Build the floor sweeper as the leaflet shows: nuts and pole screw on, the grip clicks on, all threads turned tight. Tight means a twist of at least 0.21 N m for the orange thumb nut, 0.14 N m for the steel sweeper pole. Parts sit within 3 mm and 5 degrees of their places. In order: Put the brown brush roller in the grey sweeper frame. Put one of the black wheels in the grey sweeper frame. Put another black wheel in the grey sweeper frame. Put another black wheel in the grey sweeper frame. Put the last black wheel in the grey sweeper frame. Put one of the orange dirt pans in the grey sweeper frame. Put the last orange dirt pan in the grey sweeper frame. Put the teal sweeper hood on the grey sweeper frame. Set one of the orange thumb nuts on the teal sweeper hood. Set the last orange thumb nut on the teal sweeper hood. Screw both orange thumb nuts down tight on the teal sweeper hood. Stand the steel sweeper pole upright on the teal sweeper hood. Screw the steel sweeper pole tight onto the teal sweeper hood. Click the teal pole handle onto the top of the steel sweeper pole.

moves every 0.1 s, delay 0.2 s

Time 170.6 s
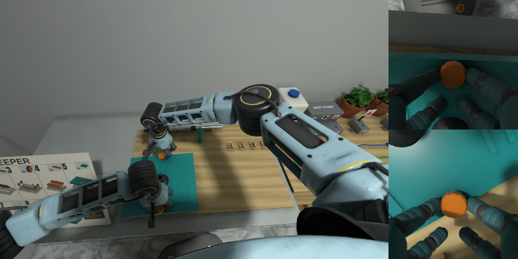C552 R469652334500600500411501545023t518481632i519521632m481514630r481486630e537569313 L471652285500600500401500489024t519519632i519480632m481486630r481515630e402597252

R504499497501520500500i500459472m500475481r500525481 L504498499500520500500i500541473m500525483r500475483
R506499495500538500500t500531484i500457471m500473481r500527481 L507498498500538500500t500470484i500543471m500526482r500474482
R507499493500555500500 L509499497500554500500
R507498490500566500500t501530484 L511499495500565501500
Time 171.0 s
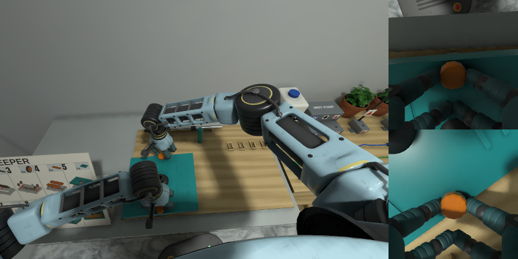C552 R470653334500600500419500558020t518483630i519519631m481505625r481495625e538569313 L472653285500600500400500504020t519518630i519481631m481495625r481505625e402596253

R506498489500571500500 L510499493500569501500
R503499488499573500500 L509498491500571501500
R501499488499573501500e501499501 L506498489499572501500e500481517
R498499488500573501500 L504498488499572501500e499480516
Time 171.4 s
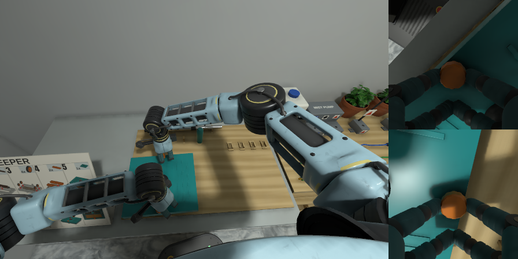C552 R472653331500600501472500596020t519482630i519519631m481505626r481495626e541569313 L475653284500600501423500564020t519518630i519481631m481495625r481505625e403593258

R496499489500573500500 L502498487500571500500e498479514
R493498490500573500500 L500499487500571500500
R492498492499573500500 L498499488500571500500
R491499494500573500500 L496498489500571501500
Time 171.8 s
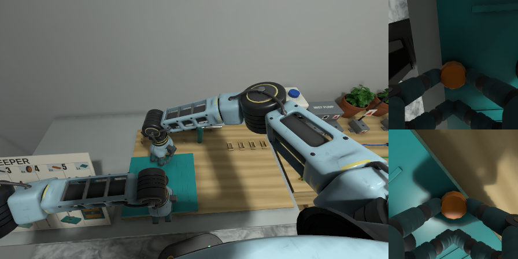C552 R471653327500600500564500577020t519482630i519519631m481505626r481495626e541568314 L476653280500600500509500600020t519518630i519481631m481495625r481505625e403586263

R490499496500573500500 L494498491500571501500
R489499499500573500500 L492498493500572500500
R489499501500573501500 L490498495500572500500e495475507
R490499503500573500500 L489498497500571500500e495473507
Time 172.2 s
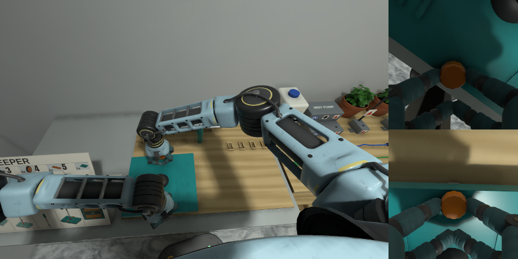C552 R468653326501600500600499501020t519483630i519519631m481505626r481495626e538570313 L475653276500600500581500559020t519518630i519481631m481495625r481505625e402580267

R492499505501572500500 L489498499500571500500e496473507
R494499507501572500500 L490498502500571500500e497475506
R495499508501573500500 L491498504500570500500e498475506
R498499509500573500500 L493498506501563500500e501478506
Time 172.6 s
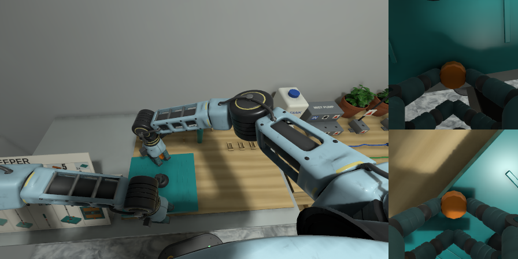C552 R464653327500600500565499424020t519482630i519519631m481505626r481495626e535571311 L471653275500600500598500478020t519518630i519481631m481495625r481505625e400571269

R500499509500571501500 L495498506500555500500e502480506
R502499508500564500500 L496499506500549500500e502483505
R503499506500556500500 L497499507500546500500e503484505
R504498505500550500500 L499498507500546499500
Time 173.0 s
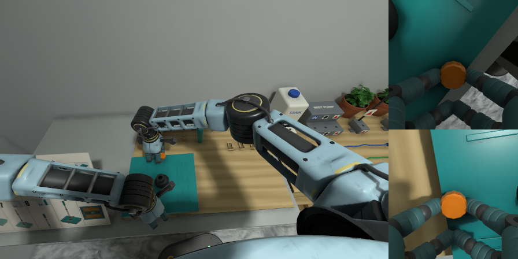C552 R463653331500600500486500401020t519482630i519519631m481505626r481495626e533573310 L468653277499600500558500418020t519518630i519481631m481495625r481505625e401564271

R504498504500545500500 L500498507500544499500
R501499498500497500500t499530484i501457470m500473480 L501500499500497500500
L501500496
Lt499471485i501543470m500526481
